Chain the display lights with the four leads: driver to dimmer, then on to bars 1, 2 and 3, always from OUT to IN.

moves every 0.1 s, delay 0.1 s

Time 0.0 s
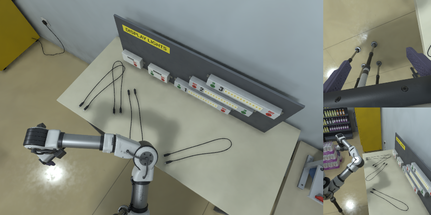C566 R397716287494600500565504576110e485689282

hold
B502502500
B506508500
B512517500
B518525500
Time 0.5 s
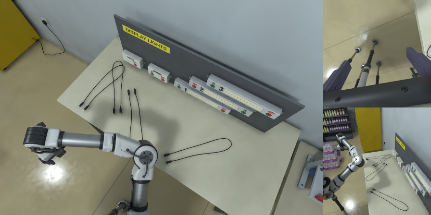C566 R396715291494600500565504576110e485689285

B523532500
B526537500
B528540500
B529541500
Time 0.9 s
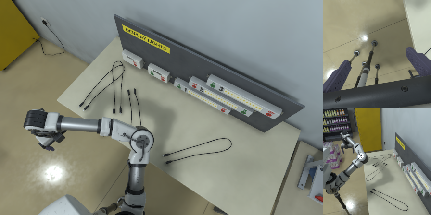C566 R391716308494600500565504576110e480689302

B529540500
B527537500
B524533500
B519526500
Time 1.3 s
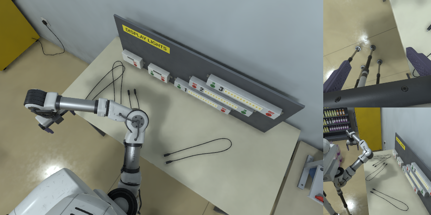C566 R386716326494600500565504576110e475689320

B513519500
B507510500
hold
hold
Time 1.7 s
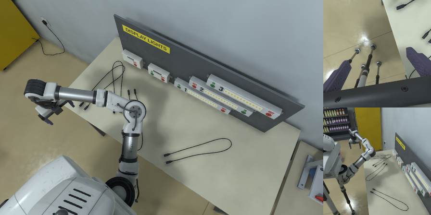C566 R385716332494600500565504576110e473689327

hold
hold
hold
hold
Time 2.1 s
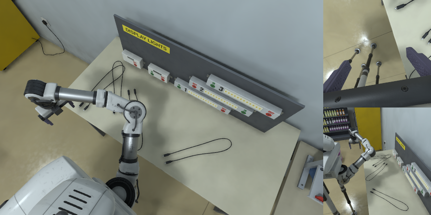C566 R385716332494600500565504576110e473689326

R510507507502503502494
R522515515505506505484
R535523524508509507500
R541526528510510509477
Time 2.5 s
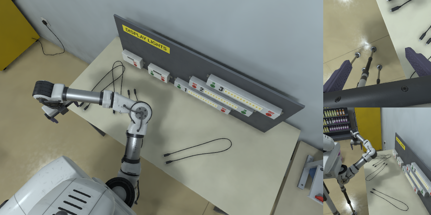C566 R392721337488599507570503571094e484693326

R545529531511511509500e560527486
R547530533512512509490e559531482
R548531533513512508500
R548530533513512508489
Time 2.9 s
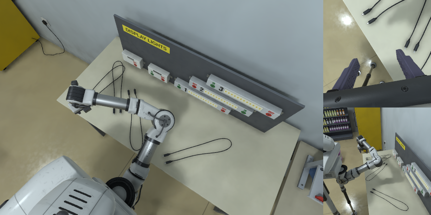C566 R408731349479595523579503561073e503701321

R548530532513511507500
R549530533513512507490
R549530533514512506500e539535468
R549529533514512506490e535538467
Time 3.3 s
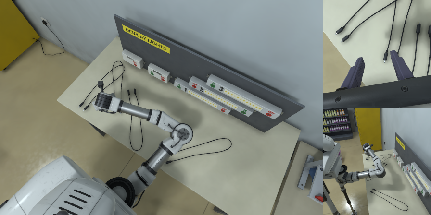C566 R430745365475585546589502546052e527717307

R549529532514511505500e529538467
R550529532514512504490
R549529531514511503500
R546527530514511503495
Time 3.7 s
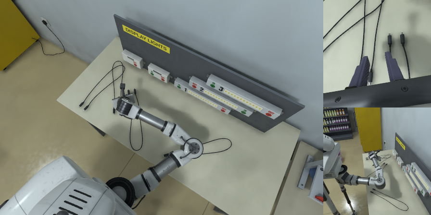C566 R449757379478573565595501532032e538733294

R538522524511509502500
R528516517508507501500
R515508509505503500500
hold
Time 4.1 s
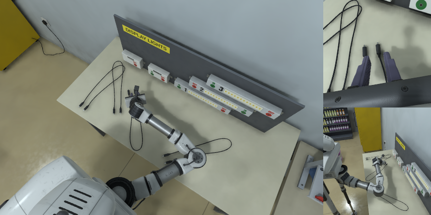C566 R461764387482564575597500523027e541742287

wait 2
R500500500
R500501501
R498506506500501501500
R495513512500502501500
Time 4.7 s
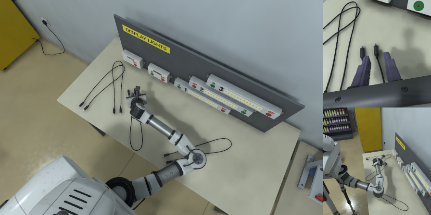C566 R461764387483563575597500523027e541743287

R494517516500503500500
R494518517
R494518516500502500500
R495517514
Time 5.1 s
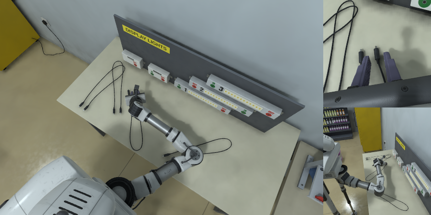C566 R459771393485563576598500520027e537747293

R497515511
R498512507
R499507504
hold
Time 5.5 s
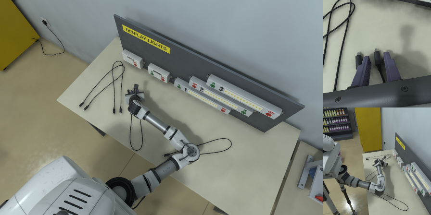C566 R457776397485563576598501519027e535750294

hold
R500500500500501500473
hold
R500500500
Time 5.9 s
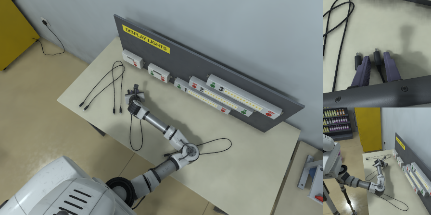C566 R457776398486563576598501518027e534751295

hold
hold
hold
hold
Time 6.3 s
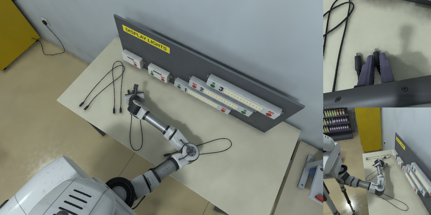C566 R457776398486563576598501518012e534751295

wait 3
R500489500
R499477503500502500500
R496469511499509499500e491477522
R492471520499517499500e478477537
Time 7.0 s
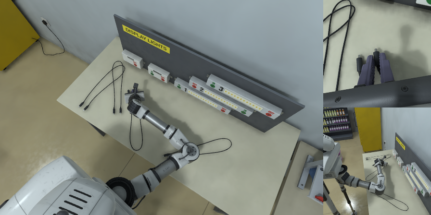C566 R457771398487563576599501516012e533746298

R489478528500524499500e467481546
R487488532501528500500e457487549
R488496536500529499500
R490500537500528499500
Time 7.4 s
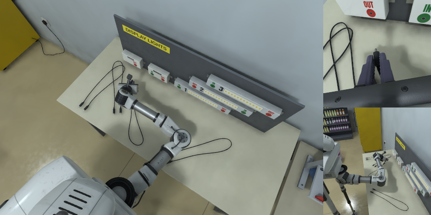C566 R452763410513564576598500483012e516739317

R494503538500525499500
R499505537501520499500
R503506532501513500500
R506506524501507500500
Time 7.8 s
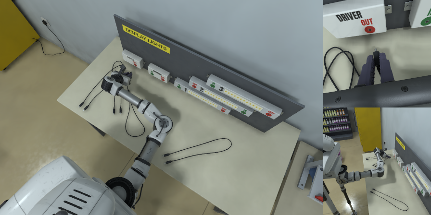C566 R450764425537564568588499452012e497737329

R505504514
hold
hold
hold
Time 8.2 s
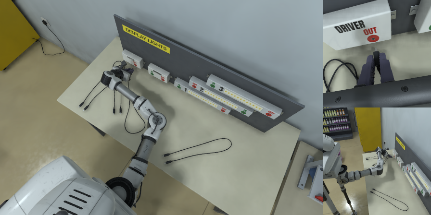C566 R451765430539563567586500449012e495737330

R503499505499501500500
R505498511
R506498513500501500500
R506499511
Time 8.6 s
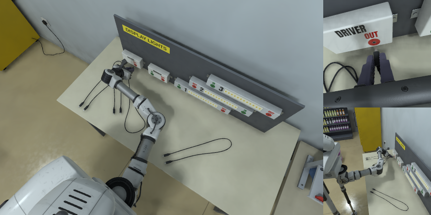C566 R453765433540564565585500448012e493736331

R505499508
R504499507
R504500506
R505500507
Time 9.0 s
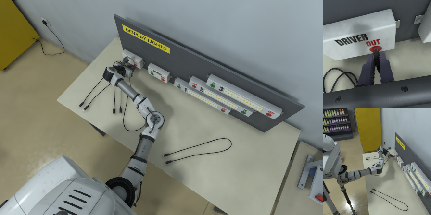C566 R454764436540564565585500448012e492736331

R506500509
R507500510
hold
hold
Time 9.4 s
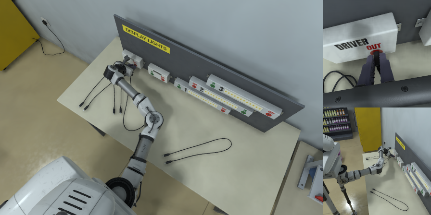C566 R455764437540565565585499448012e491736331

R502500503501500500515
R500500500500500500500
hold
R500500500
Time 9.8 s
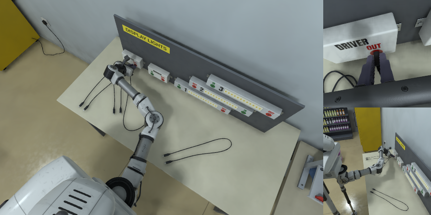C566 R455764437540565564585499448015e491736332

hold
hold
hold
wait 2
R495491492
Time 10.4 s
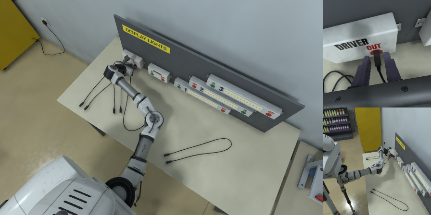C566 R455764437540565565585499448027e491736331

R490482483500499500500
R487477471500495500500
R487481462500490500500
R491490453500483501500
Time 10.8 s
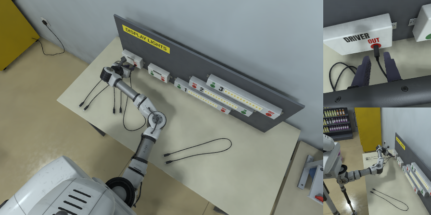C566 R451757426536564568589499454027e498733329

R495498447500476501500
R498506443500472501500
R499512441500470500500
R499518443500470500500
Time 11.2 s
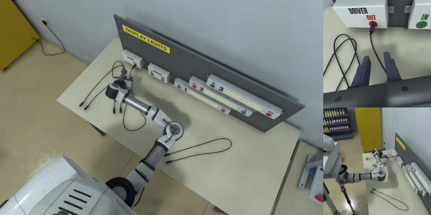C566 R450758404509564576599500488027e521739314

R500521447500472500500
R499520458500478501500
R499516470500484501500
R499510484
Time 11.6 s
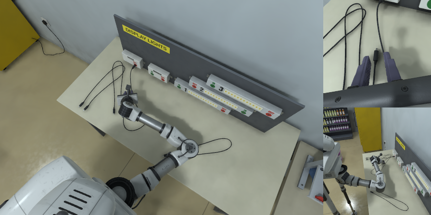C566 R450766387485563576598500519027e535746296

R500505494499497500500
hold
hold
hold
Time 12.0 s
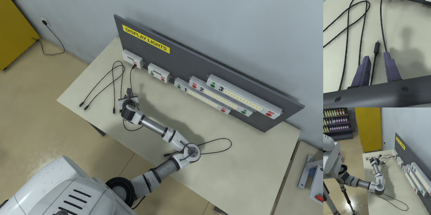C566 R450767385483564575598500522027e536747294

R498500501500507500500
R495501503500514500500
R491503507500520500500
R493506511500521500495
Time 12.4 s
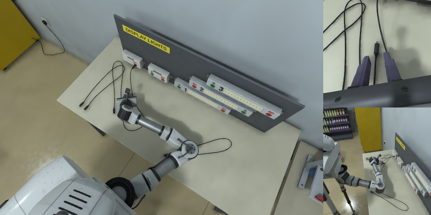C566 R449767386495564577600500506027e531747301

R496509515501516500500
R500512517501508500493
R501513516
R501513514
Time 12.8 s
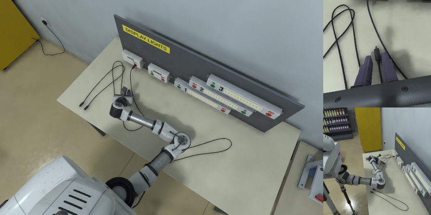C566 R448772393507563577600500491020e524749308

R501513511
R501513508
R501508504
R500503501
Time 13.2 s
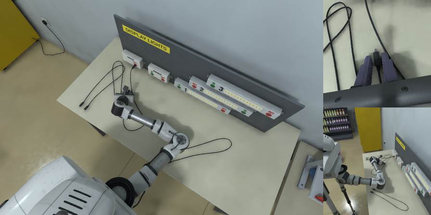C566 R448776396506563577600500491020e523751308

hold
hold
hold
R500500500500500500480
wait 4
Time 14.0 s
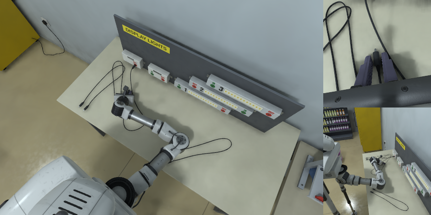C566 R448776396506563577600500491012e523751308

hold
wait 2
R501488500
R504475502499502499500
R516467507499508499500e499477508
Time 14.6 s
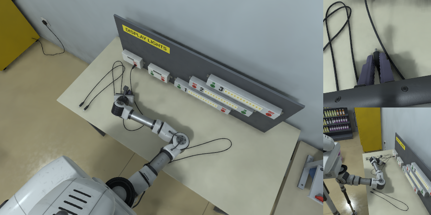C566 R448775396506563577600500491012e523751308

R530469513500515500500
R544479518500521500500
R551490521500524500500
R550499524500522499500
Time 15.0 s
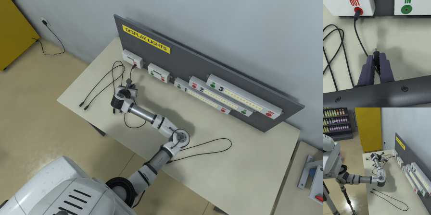C566 R461763402523564573595500470012e522743312

R544503525500518499500
R533505522500511500500
R523505518500506500500
R512503511
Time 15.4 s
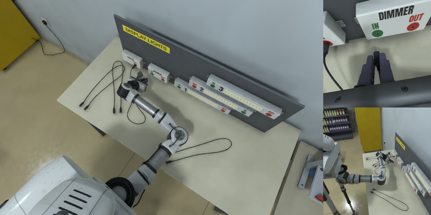C566 R477764412539564566586500450012e520742313

hold
R500500500
hold
hold
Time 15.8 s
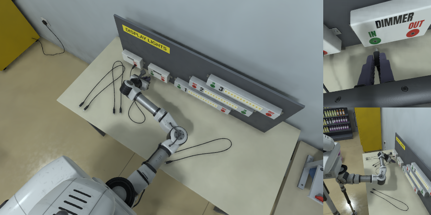C566 R479764414540564566586499449012e520742314

R503500504500501500500
R505500507501502500500
R506500508
R505500507
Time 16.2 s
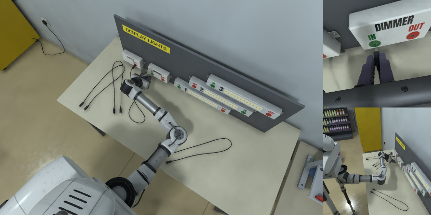C566 R480765416541564565585500447012e520742314

R505500507
R504500507
R504500506
R505500507
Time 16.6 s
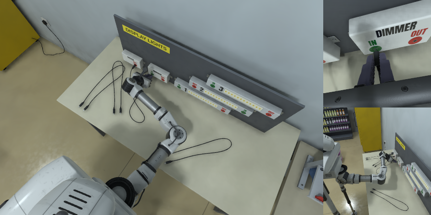C566 R482764418541564565585500447012e519742315

R506501509
R507501510
R506501508
hold
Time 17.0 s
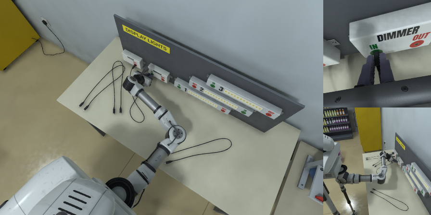C566 R483764420541565565585499447012e518741315

hold
R503501503501500500515
R501501500
R500501500
R499500499500500500500
hold
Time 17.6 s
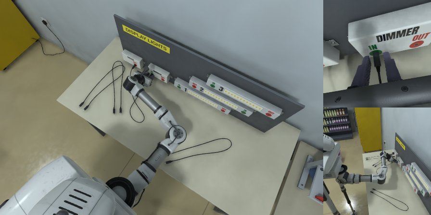C566 R483765420541564565585500447027e519741315

hold
hold
hold
R495491492
R488483484500498500500
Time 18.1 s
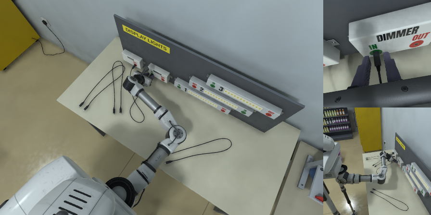C566 R483764420541565565585500447027e519741315

R477478479500491500500
R469482479500482500500
R465488482499475500500
R464493486499471501500
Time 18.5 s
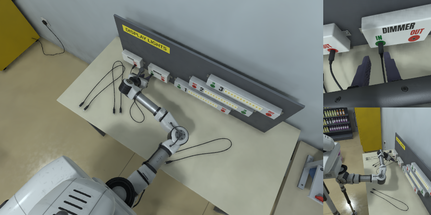C566 R473757411529564571592499462027e523739311

R463497489499469501500
R463500489500468501500
R463501489499466500500
R463502489499466500500
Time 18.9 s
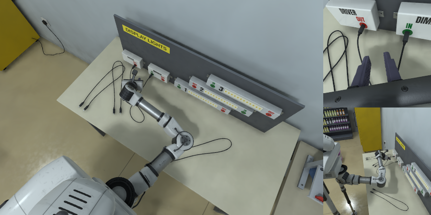C566 R458756406497565576600500504027e528742305

R463502489499465500500
R463503488499465501500
R464502488499465501500
R464503487500466500500
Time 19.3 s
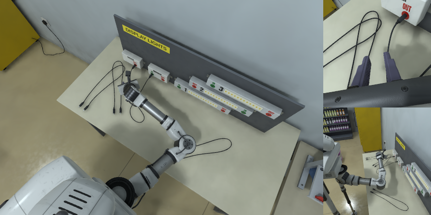C566 R443757400462566565586500550027e529743304

R464503486500465500500
R465504486499465500500
R466504485499465500500
R466505484500465500500
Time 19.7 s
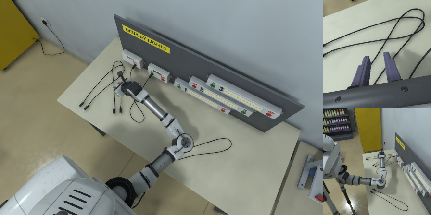C566 R429758395437567539553500585027e524746309

R467505483500465499500
R468505484500465499500
R469506484500465499500
R469507484500465500500
